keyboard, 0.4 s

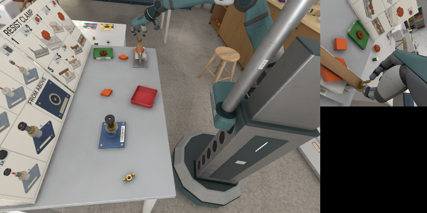R -70 433 900, 4 93 36, -99 0 11, 9, tips 15 29 124, 16 64 125, 6 43 74. Base. Camera 539, 9 75 65, 99 -11 0

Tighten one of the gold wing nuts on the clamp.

> a2 f1 w4 i10 q9 x4 thumb 0 2 0 index -1 -2 0 middle 1 0 1
